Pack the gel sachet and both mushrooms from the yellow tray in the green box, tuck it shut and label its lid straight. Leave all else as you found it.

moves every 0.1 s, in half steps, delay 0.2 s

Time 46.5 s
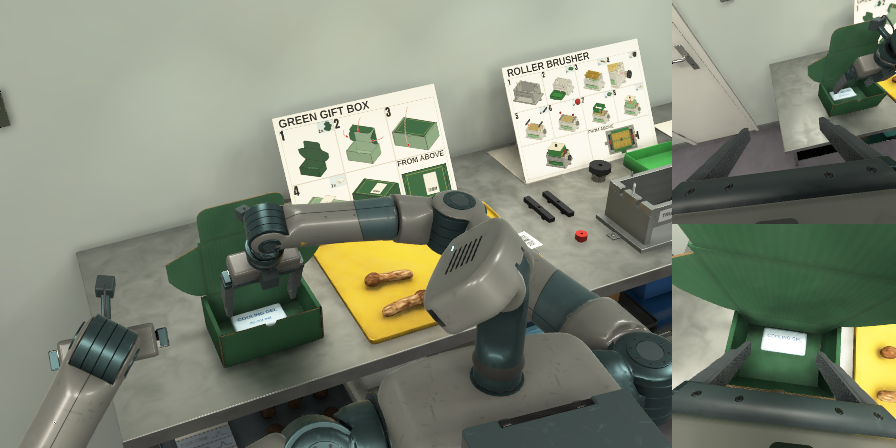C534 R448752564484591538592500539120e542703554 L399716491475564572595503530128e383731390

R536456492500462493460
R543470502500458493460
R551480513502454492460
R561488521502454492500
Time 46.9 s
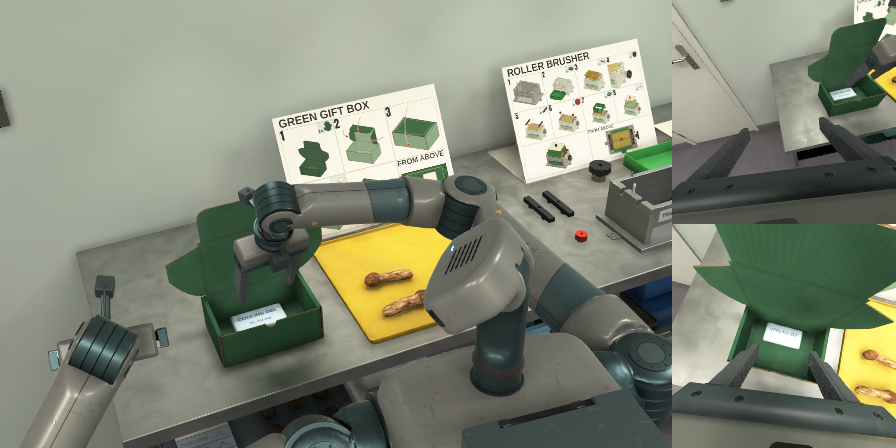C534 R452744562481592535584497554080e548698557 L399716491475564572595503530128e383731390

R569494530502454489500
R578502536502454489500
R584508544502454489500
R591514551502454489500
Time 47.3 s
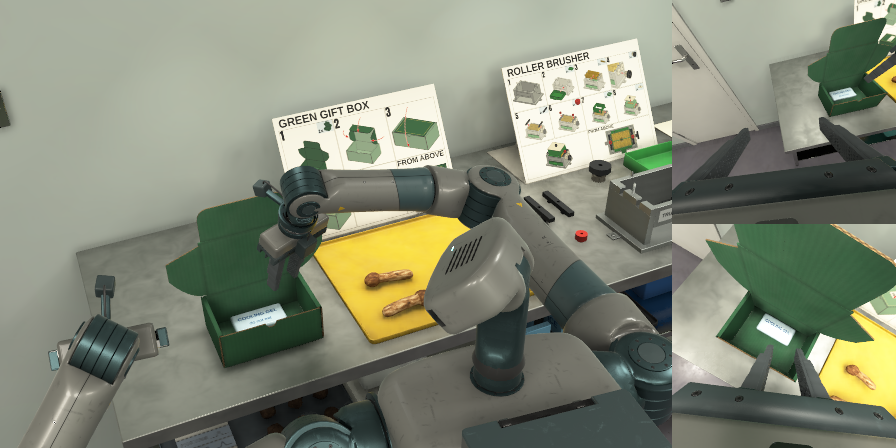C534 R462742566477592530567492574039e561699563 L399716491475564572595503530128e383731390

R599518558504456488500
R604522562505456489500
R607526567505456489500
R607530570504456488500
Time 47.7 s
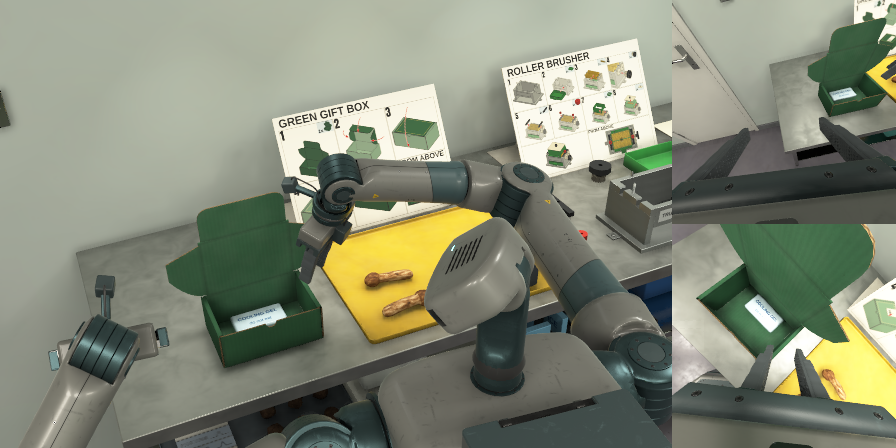C534 R477745575476594526544487589039e578702568 L399716491475564572595503530128e383731390

R604530569505454487500
R597530566505454487500
R587526559505454487500
R580522552504456488500
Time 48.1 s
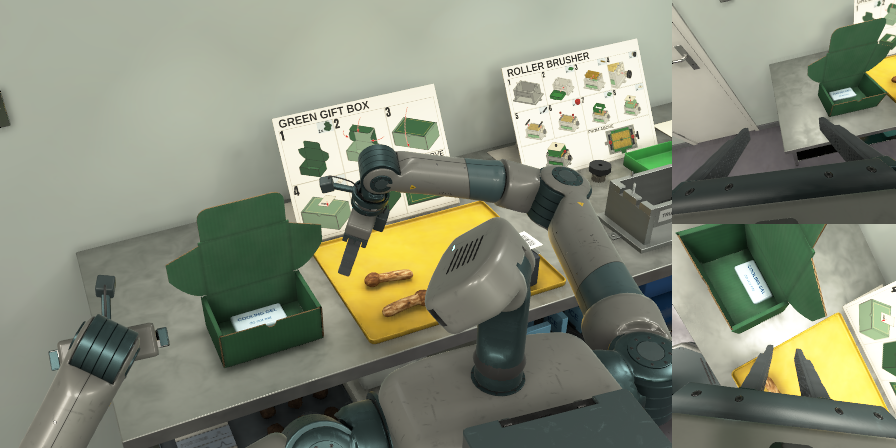C534 R494750586476595522518483597039e596706570 L399716491475564572595503530128e383731390

R572520545504456488500
R566520539503460491500
R556518534504468492500
R544514525504476495500
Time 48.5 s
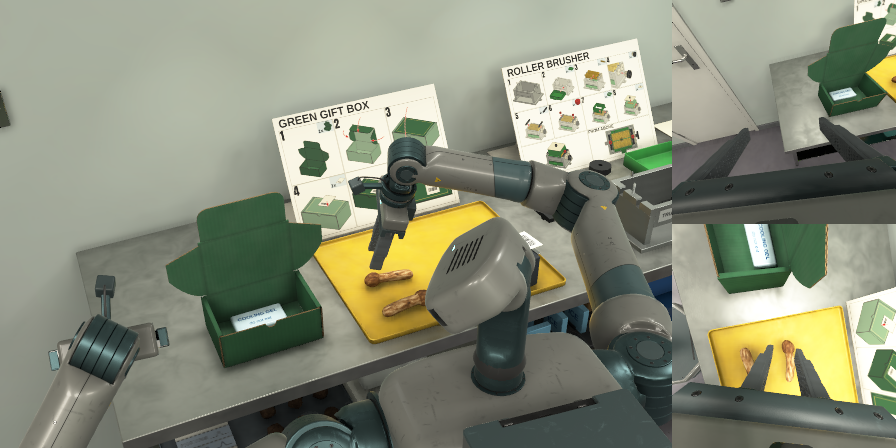C534 R509755596477596517489480597039e606709570 L399716491475564572595503530128e383731390

R526508513
hold
hold
hold
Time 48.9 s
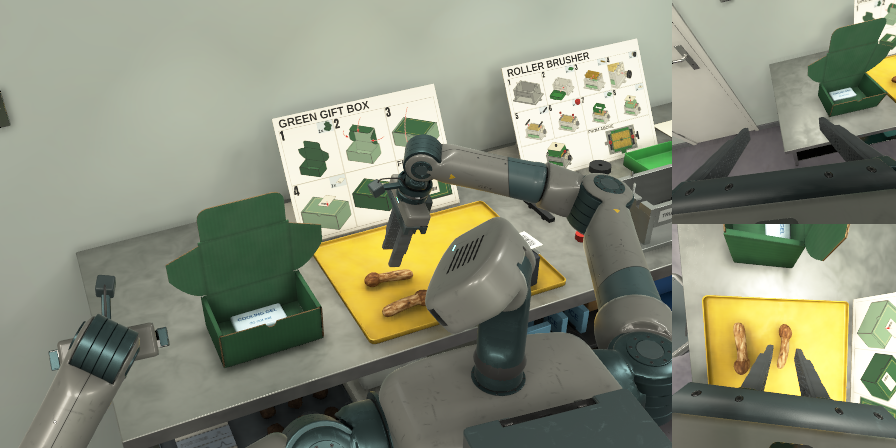C534 R514757600478596516478479595039e610710569 L399716491475564572595503530128e383731390

R501506502
R501516504500498500500
R498532508
R496546512500496500500
R496554515500496500500
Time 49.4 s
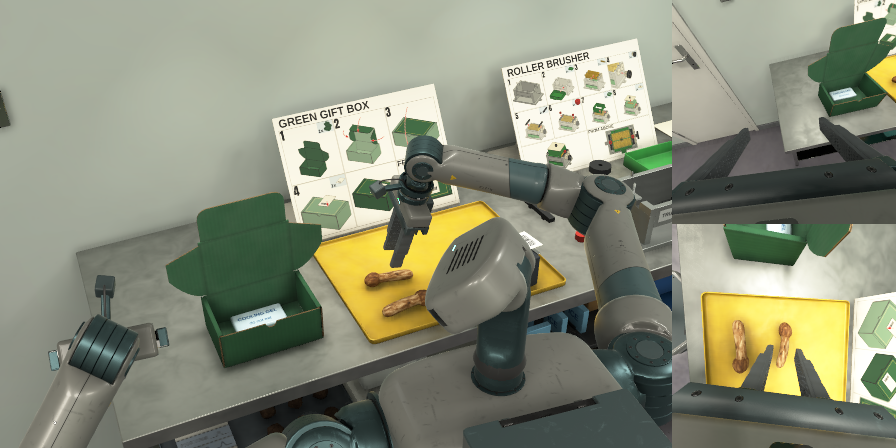C534 R514758600478596516477479595039e610712569 L399716491475564572595503530128e383731390

R494558516500494500500
R495552513
R495546511500498500497
R496532505500500500496
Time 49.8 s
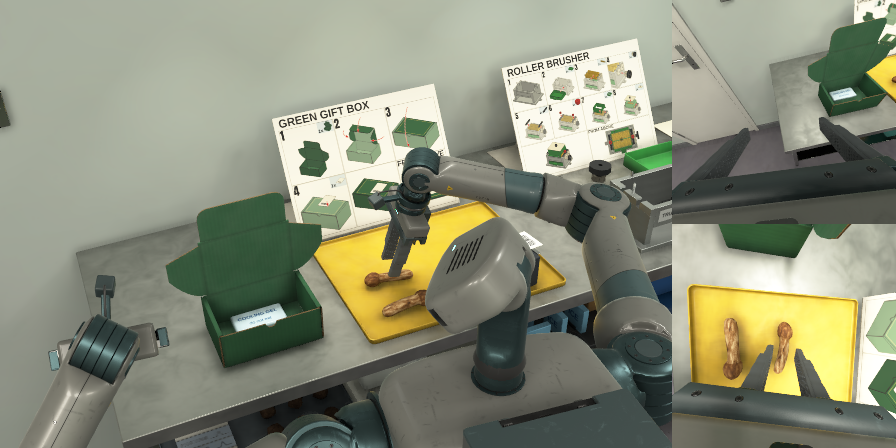C534 R513768603478596515475479594039e609717570 L399716491475564572595503530128e383731390

R497520502
R500510500501500502497
hold
R502500499501500502497
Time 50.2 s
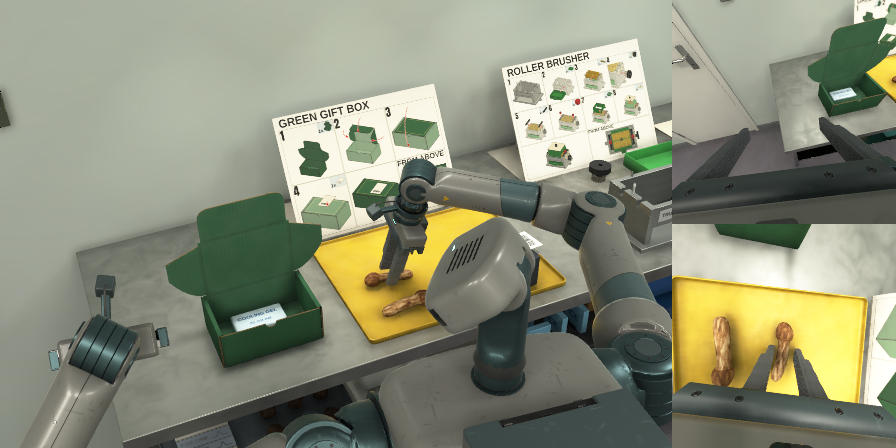C534 R512773604478596515474479594032e608720570 L399716491475564572595503530128e383731390

hold
R502498499500500500497
hold
R503498498500500500497
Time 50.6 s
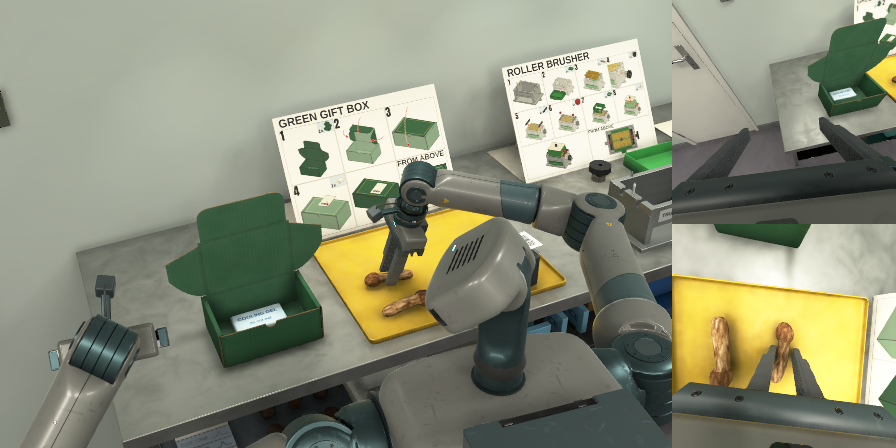C534 R512774604477596515474479594027e608720570 L399716491475564572595503530128e383731390

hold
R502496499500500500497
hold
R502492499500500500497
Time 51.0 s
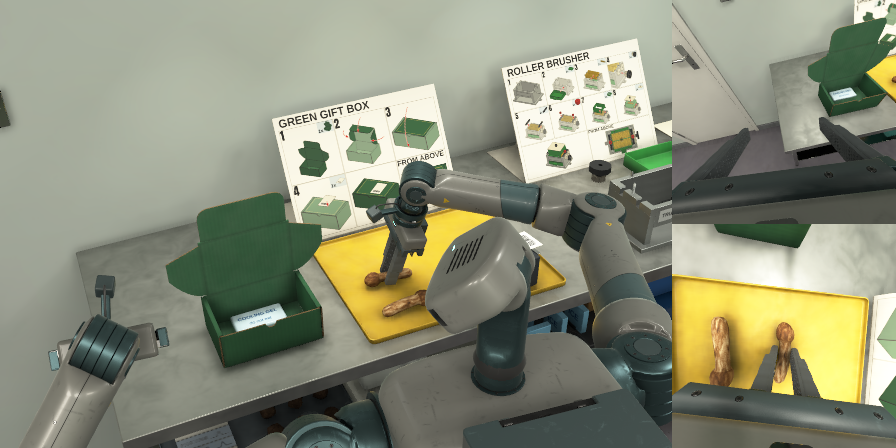C534 R512774604477596515474479594021e608720570 L399716491475564572595503530128e383731390

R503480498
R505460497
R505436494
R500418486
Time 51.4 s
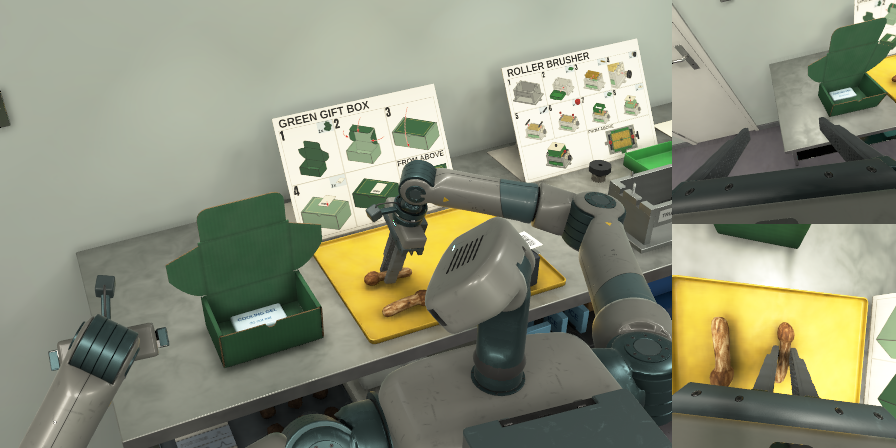C534 R512772604477596515474479594020e608719570 L399716491475564572595503530128e383731390

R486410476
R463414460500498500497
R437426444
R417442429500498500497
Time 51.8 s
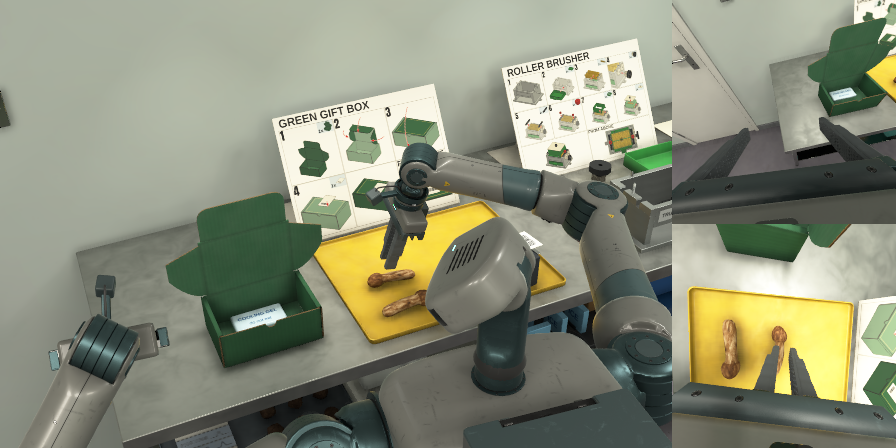C534 R510757601477596515474479594015e606711570 L399716491475564572595503530128e383731390

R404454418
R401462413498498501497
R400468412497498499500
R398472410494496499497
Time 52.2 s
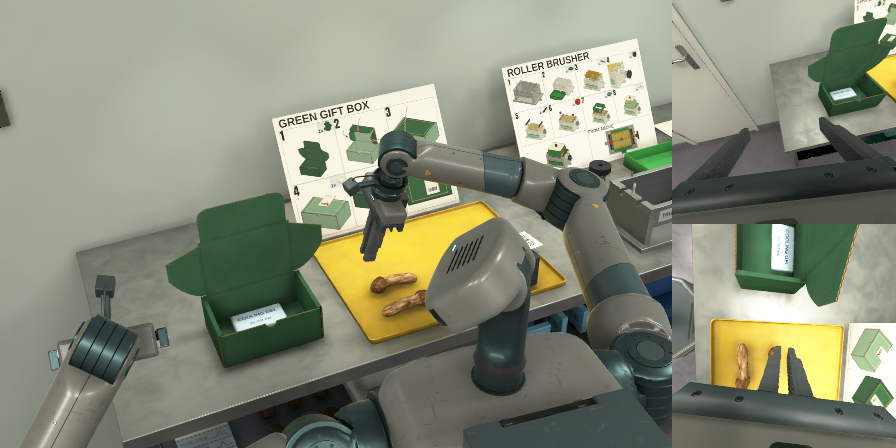C534 R497750590477596515473479594008e592705570 L399716491475564572595503530128e383731390

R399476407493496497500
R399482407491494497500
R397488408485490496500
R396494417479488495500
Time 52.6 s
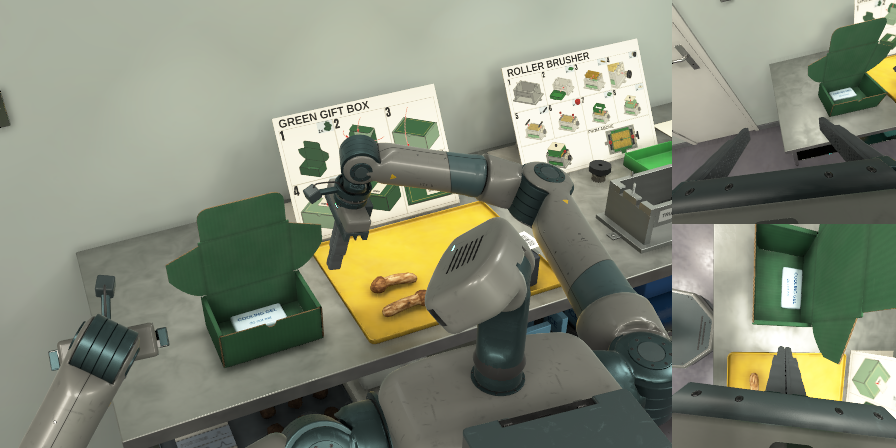C534 R477745573479597511471483594000e574701567 L399716491475564572595503530128e383731390

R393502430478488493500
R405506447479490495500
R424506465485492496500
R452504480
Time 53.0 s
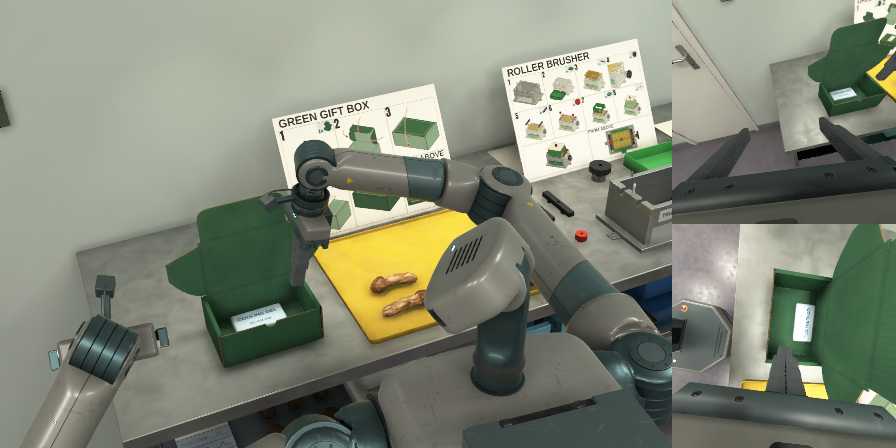C534 R461745562482598499465494593000e554700560 L399716491475564572595503530128e383731390

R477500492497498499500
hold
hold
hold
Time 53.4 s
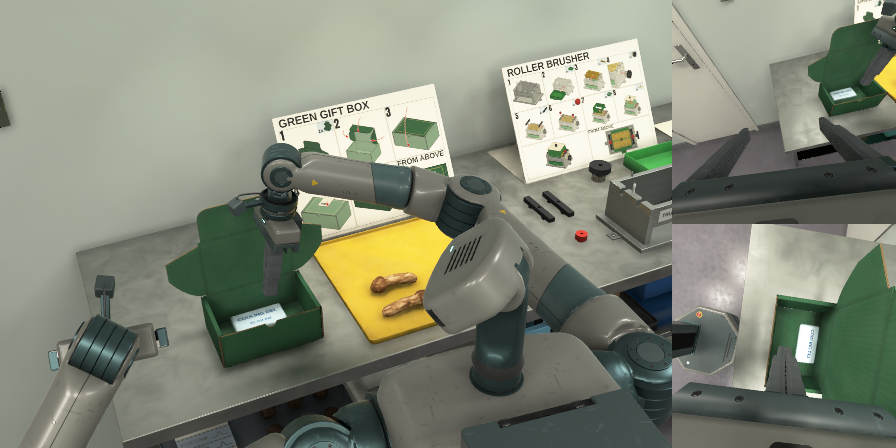C534 R453746559484598493462500593000e546700556 L399716491475564572595503530128e383730390

hold
R515500494501500502540
R534502489
R564504487504502502500
R590508489507502503500
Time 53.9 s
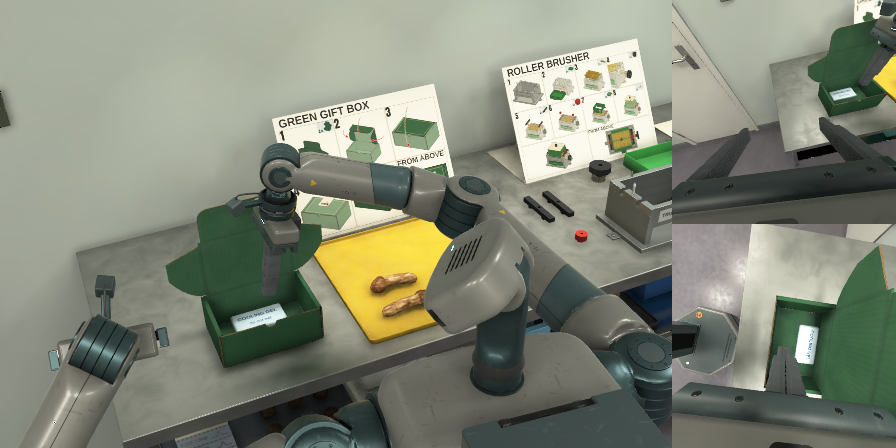C534 R453746558483598494462499593017e548701558 L399716491475564572595503530128e383731390

R609510502509502503500
R619514520509502503500
R617516543508502502500
R612518563508504502500
